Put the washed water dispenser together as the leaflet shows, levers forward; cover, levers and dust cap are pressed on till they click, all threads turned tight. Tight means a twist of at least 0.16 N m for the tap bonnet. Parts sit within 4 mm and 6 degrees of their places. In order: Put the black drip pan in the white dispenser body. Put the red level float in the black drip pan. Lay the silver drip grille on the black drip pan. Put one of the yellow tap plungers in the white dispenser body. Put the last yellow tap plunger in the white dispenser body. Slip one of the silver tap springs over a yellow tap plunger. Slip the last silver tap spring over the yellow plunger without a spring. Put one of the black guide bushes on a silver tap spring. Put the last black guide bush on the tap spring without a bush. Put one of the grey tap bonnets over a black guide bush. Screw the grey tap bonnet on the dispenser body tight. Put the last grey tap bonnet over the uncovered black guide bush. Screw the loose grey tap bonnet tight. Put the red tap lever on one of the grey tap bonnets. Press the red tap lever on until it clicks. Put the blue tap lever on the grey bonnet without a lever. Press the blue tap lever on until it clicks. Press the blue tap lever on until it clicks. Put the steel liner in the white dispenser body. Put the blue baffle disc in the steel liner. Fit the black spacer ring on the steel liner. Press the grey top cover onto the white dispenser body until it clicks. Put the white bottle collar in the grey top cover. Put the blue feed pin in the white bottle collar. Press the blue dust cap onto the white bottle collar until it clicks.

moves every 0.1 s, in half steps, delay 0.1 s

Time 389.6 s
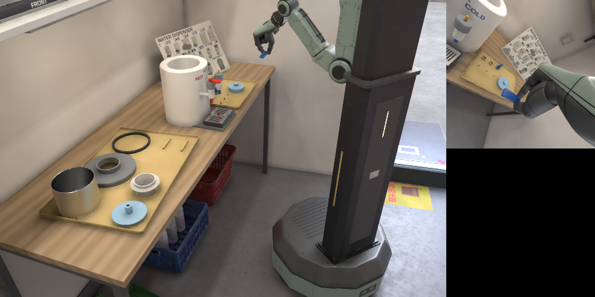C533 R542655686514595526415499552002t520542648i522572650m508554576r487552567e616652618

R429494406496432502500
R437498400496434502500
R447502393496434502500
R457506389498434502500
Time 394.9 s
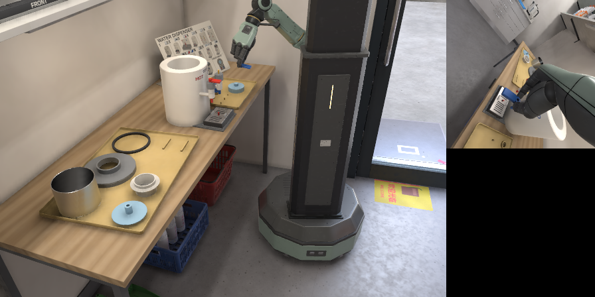C533 R514656655474596510458498409003t520542649i521573650m508554576r487551568e606652686

R448482495
R430476492t500506498
R422472492
R428478494500502500500t500507499i501492498
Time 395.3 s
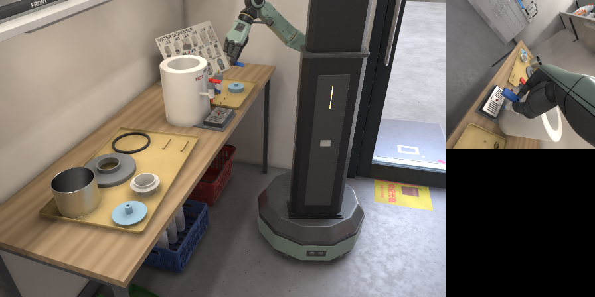C533 R505652655474596510458498409003t520542648i521573650m508554576r487551568e594650685

R444488496t500508498i501491497
R464508497t500510497i501489497
R480524499t501512496i502488496m500500499r500501499
R492530498t501513496i502487496
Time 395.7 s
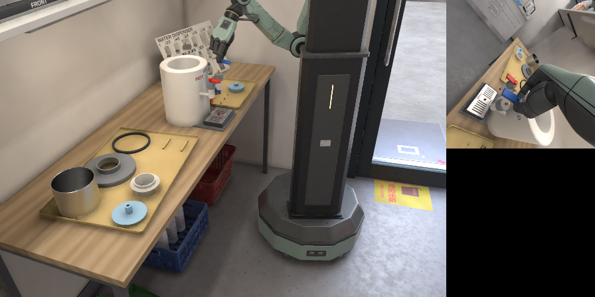C533 R491650654475596510458498409002t520542649i521572650m508554576r487551568e582647683

R498526500t501511497i502488496
R502516500t500506498i501493498
Rt500506499i501494499
Ri501494498m500500501r500499501
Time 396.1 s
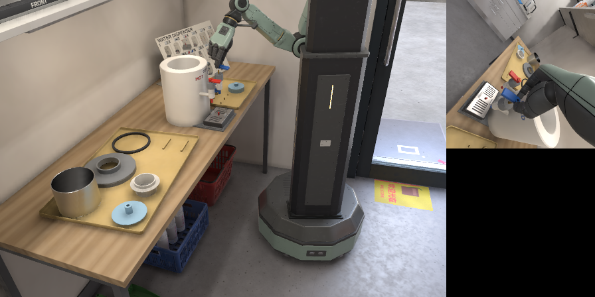C533 R490656654474596510457498410002t520542649i521572650m508554576r487552567e584648684

R500500500
hold
hold
hold
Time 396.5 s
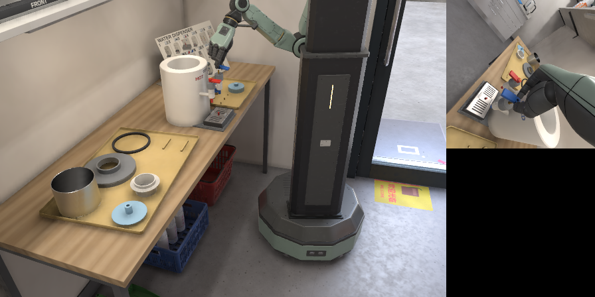C533 R490656654474596510457498410003t519542649i521572649m508554576r487551568e584648684

R498500500498500494500
R494504502496500486500
R492506504496500484500
R494510502498500486500
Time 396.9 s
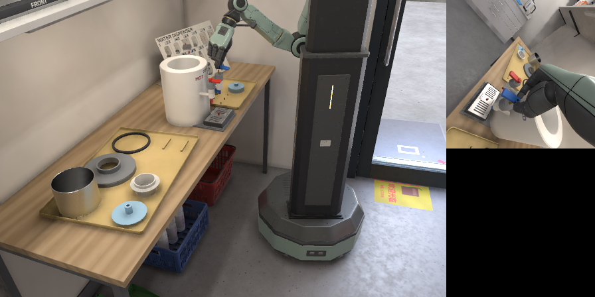C533 R490656654479597509457499410003t519542649i521572649m508554576r487551568e582647684

R496510500498502492500
R500510500
R502510500
R502510500
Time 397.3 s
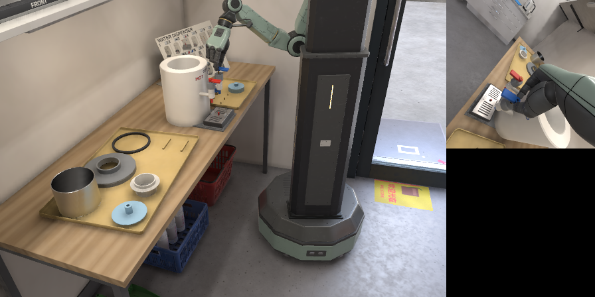C533 R489659654486599507457500410003t519542649i521572649m508554576r487551568e579647684

R500510500
R498510500
R500508500
hold
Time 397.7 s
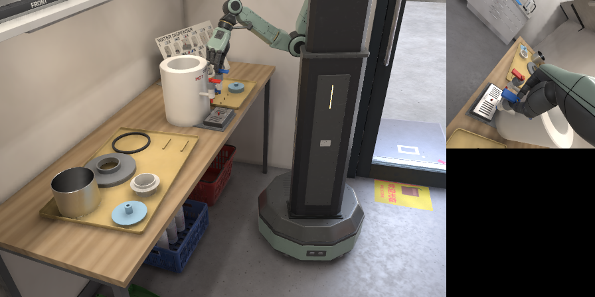C533 R489661654485599507457500410003t519542649i521572649m508554576r487551568e580647684

hold
hold
Rt501504499i501497499
Rt501500500i500499500
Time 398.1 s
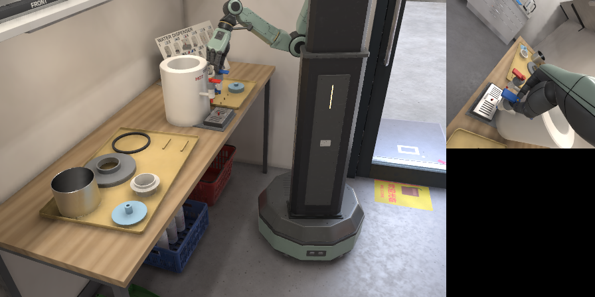C533 R489662654485599507457500410003t519542649i521573649m508554576r487551568e581647684

Rt500499500i500501500
hold
Rt500499500i500501500
Rt500499500
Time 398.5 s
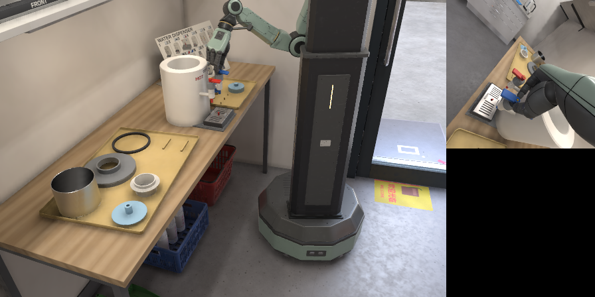C533 R489662654485599507457500410005t519540649i521574650m508554576r487551568e581647684

Rt500495500i499505500m500500501
Rt500493500i499506500m500500502r500498505
Rt500495499i499504500m500497506r500497508
Rm500496507r500498508
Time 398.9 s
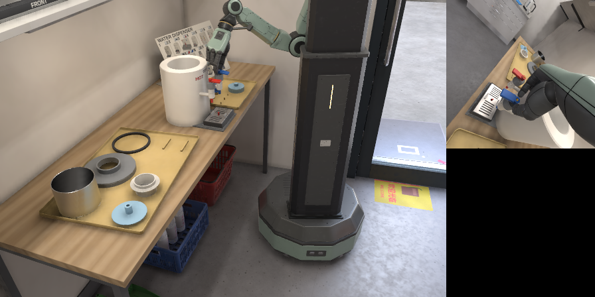C533 R489662654485599507457500410012t519536649i521578650m508554578r487550570e580647684

Ri500499500m500499508r500500506
hold
Rm499502504r500500502
hold
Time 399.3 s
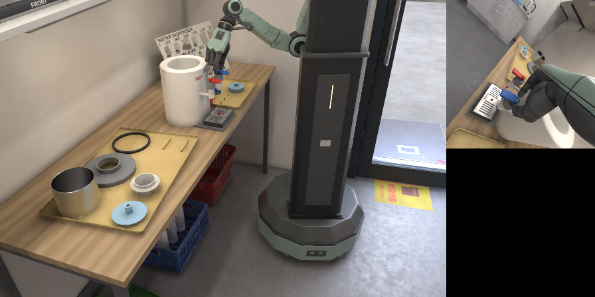C533 R489662654485599507457500410013t519534648i521579650m508552587r487549579e580647684

Rm500500502
hold
Rm500500501
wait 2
R500486500
R500470500
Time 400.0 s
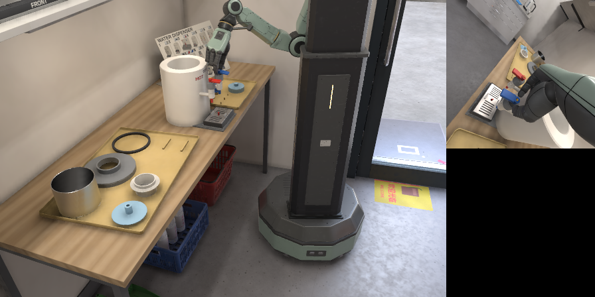C533 R489661654485599507457500410013t519534648i521579650m508552589r487548579e580647684

R500466500500502498500
R506472500498504494500
R516482498494516484500
R528490495487528476500
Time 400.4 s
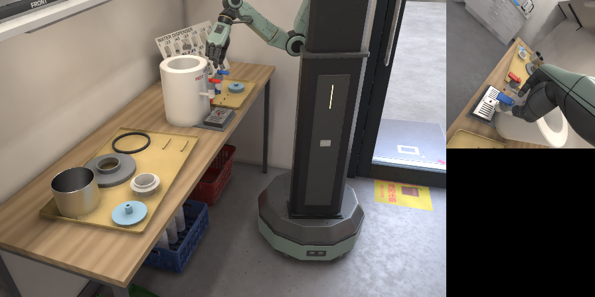C533 R490655654489599506454500411013t519533648i521579650m508552589r487548579e577646684

R536498495481538467500
R540502497477546459500
R540504499477550455500
R538506501477552453500
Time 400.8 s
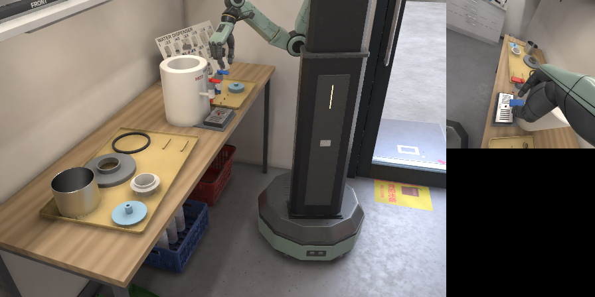C533 R500654652516598490429504430013t519533648i521579650m508552589r487548579e579647685

R536508503475552453500
R534508505475552453500
R534510507475552453500
R534512507477552455500
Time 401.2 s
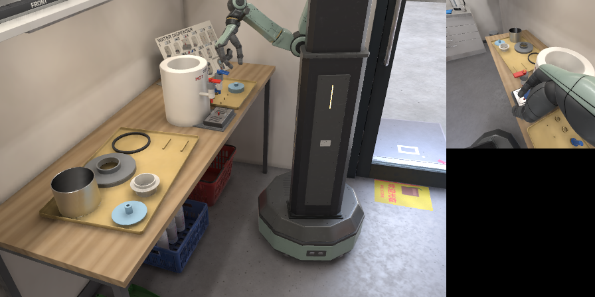C533 R509655652540583460411524461013t519533648i521579650m508552589r487548579e584648687

R534514509477550455500
R532514511479546459500
R528512511481540465500
R522512511485534470500
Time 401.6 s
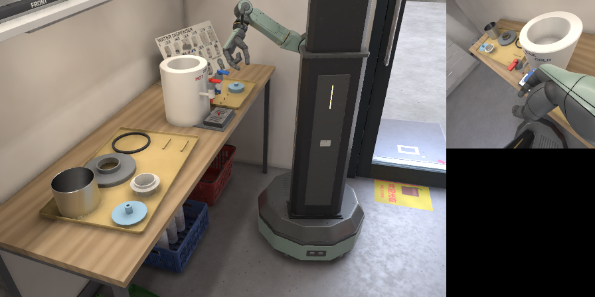C533 R516657653543559431413549488013t519533648i521579650m508552589r487548579e594650688

R518512512487528474500
R514510512489524478500
R508510514489520480500
R506510514489520480500
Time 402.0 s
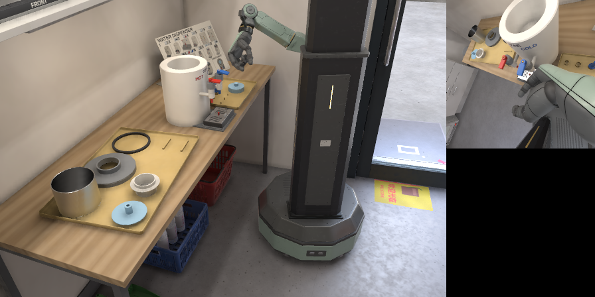C533 R520659655536544418423564500013t519533648i521579650m508552589r487548579e602651688

R504510516491522480500
R500512516489522480500
R494514518487526476500
R490514518485532472500
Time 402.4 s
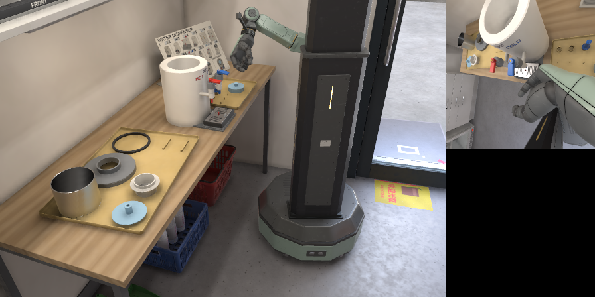C533 R520661658527531409435575506013t519533648i521579650m508552589r487548579e605652687

R485514520483538466500
R479514521481544461500
R472514519479548457500
R468514515477550457500
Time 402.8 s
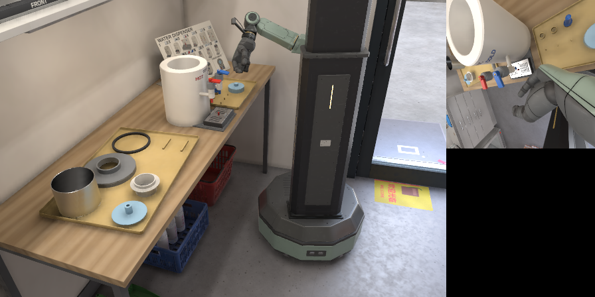C533 R515663662502513401461592511013t519533648i521579650m508552589r487548579e607652687

R466512511479548459500
R468510507481542465500
R472506499485532472500
R478504493491522480500
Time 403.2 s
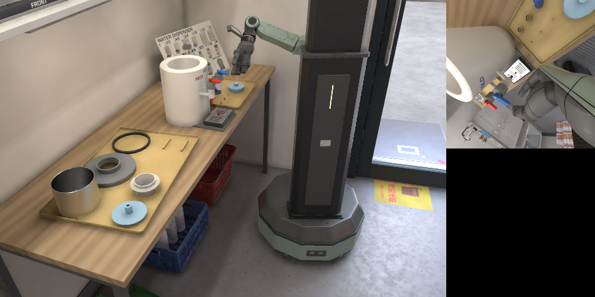C533 R506665664471501404493600503013t519533648i521579650m508552589r487548579e608652687

R482502484496512490500
R487500478498504496500
R494498484
R500500494
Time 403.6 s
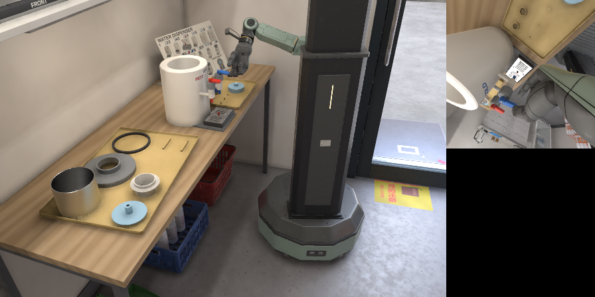C533 R502665661463500407500600500013t519533648i521579650m508552589r487548579e607652687

hold
hold
hold
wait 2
R496500490
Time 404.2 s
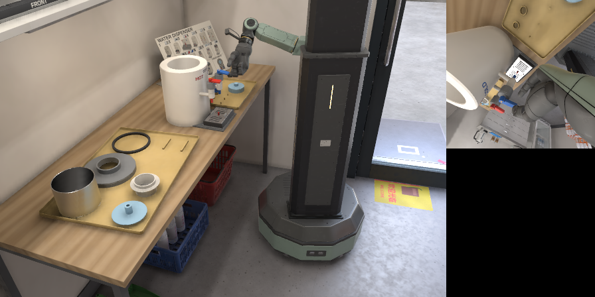C533 R502666660463500407500600500013t519533648i521579650m508552589r487548579e607652687

R491500480500498500500
R489500476500496500500
R489500478500496500500
R492500482500496500500
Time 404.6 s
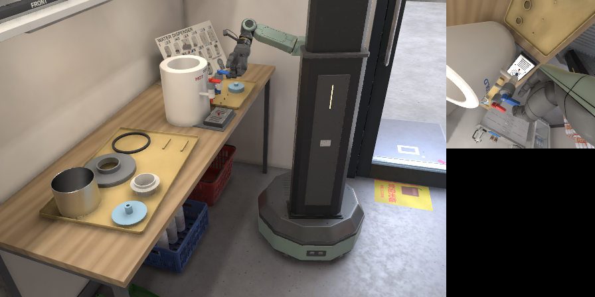C533 R500666656465500406500600500013t519533648i521579650m508552589r487548579e606652687

R494500486
R498498492
hold
R500500500
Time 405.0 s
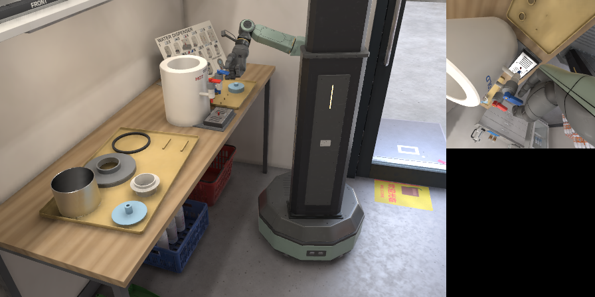C533 R499665654466500406500600500013t519533648i521579650m508552589r487548579e605651687

hold
Rt500501500
Rt500504500i500496500
hold
Rt500503500i500496500
Rt500503500i500496500
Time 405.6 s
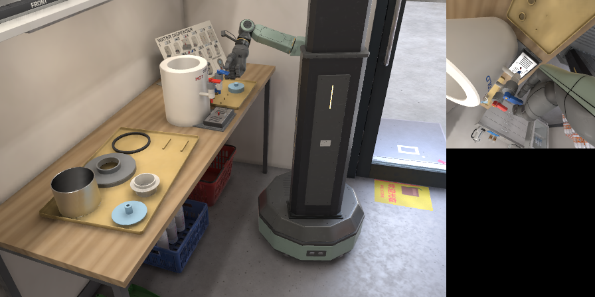C533 R499665654466500406500600500010t519536648i521577650m508552589r487548579e605651687

Rt500503500i501496500
Rt500503500i501496500
Rt500503500i501496500
Rt500503500i500496500
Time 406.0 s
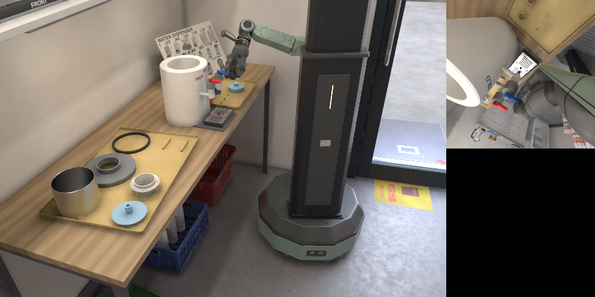C533 R499665654466500406500600500003t520540648i522571650m508552589r487548579e605651687

Rt500503500i500496500
Rt500501500i500499500
Rt500502499i500497499m500500499
Rt500506498i501493497m500500497r500500497
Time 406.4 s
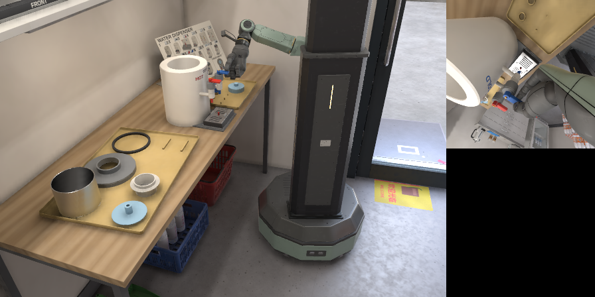C533 R499665654466500406500600500000t520542649i522569650m508552590r487548579e605651687

Rt501509497i502491496m500500496r500500496
Rm500500496
Ri501492498m500500496r500500497
Rm500500496r500500497
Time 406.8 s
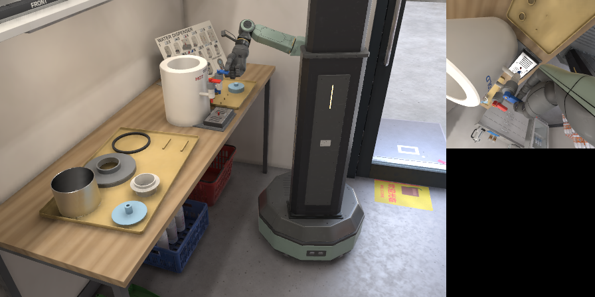C533 R499665654466500406500600500000t520543648i522567649m508552585r487548576e605651687

Rm500500496r500500497
Rm500500496r500501497
Rm500500496r500501497
hold
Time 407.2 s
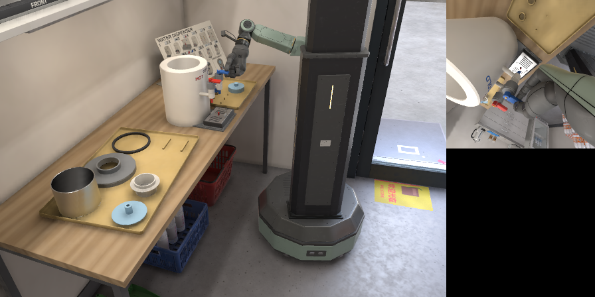C533 R499665654466500406500600500000t520543648i522567650m508553580r487549572e605651687

Rm500501497r500501497
hold
hold
Rr500502499
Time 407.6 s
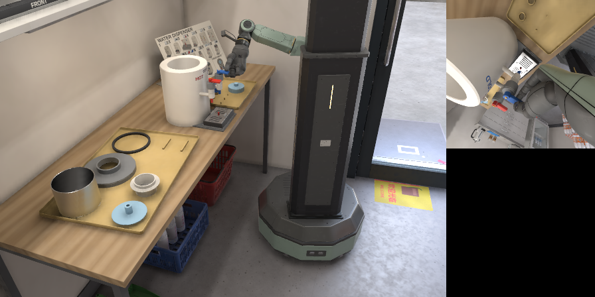C533 R499665654466500406500600500000t520543648i522567650m508554576r487550568e605651687

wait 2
R500494500
R500488500
R500486500
R500488500
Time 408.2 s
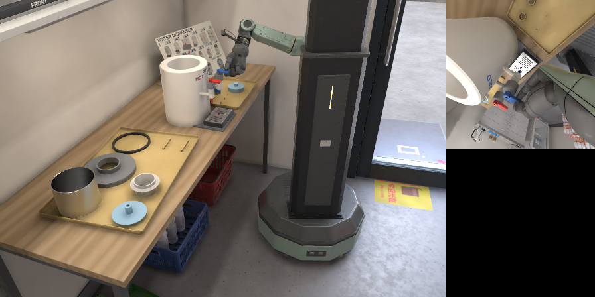C533 R499664654466500406500600500000t520543648i522567650m508554576r487552567e604651687

R500486500
R500484500
R500484500
R500484500
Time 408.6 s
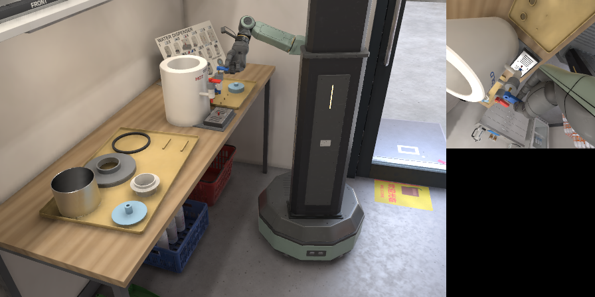C533 R499661654466500406500600500000t520543648i522567650m508554576r487552567e604651687

hold
hold
hold
hold
hold
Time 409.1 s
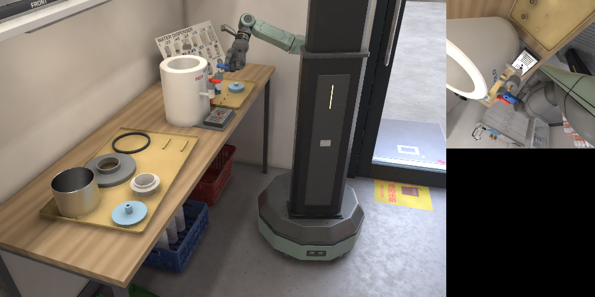C533 R499659654466500406500600500000t520543648i522567650m508554576r487552567e603651688

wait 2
R512496506
R522492513
R524488517
R522482513
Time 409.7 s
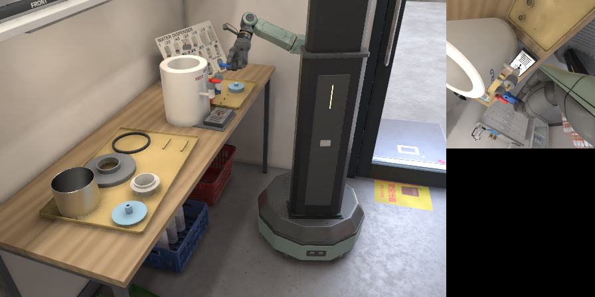C533 R502658656466500406500600500000t520543648i522567650m508554576r487552567e605652687

R510466506
R496452498
R490452494500498500500
R492460494
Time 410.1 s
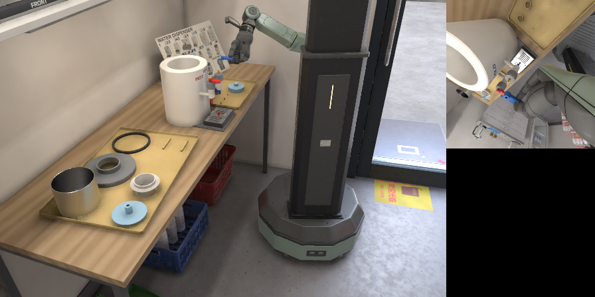C533 R504650657466500406500600500000t520543648i522567650m508554576r487552567e604651688

R496476496
hold
hold
hold
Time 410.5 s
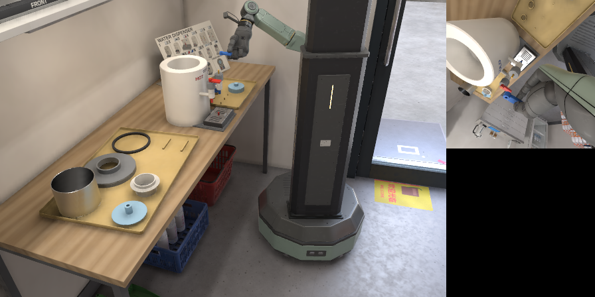C533 R503645656467500406500600500000t520543648i522567650m508554576r487552567e601651688

B500500501
B500500508
B500500520
B500500534
B500500544
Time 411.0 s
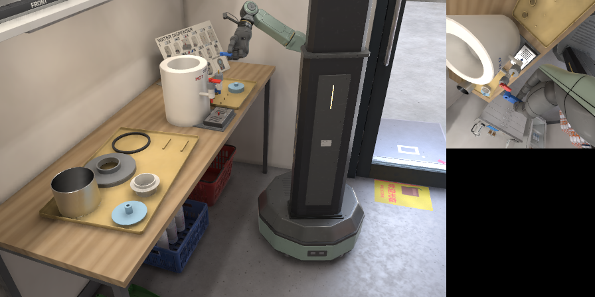C533 R503645653470500405500600500000t520543648i522567650m508554576r487552567e600651688

R500500498 B500500551
B500500554
B500500552
B500500546
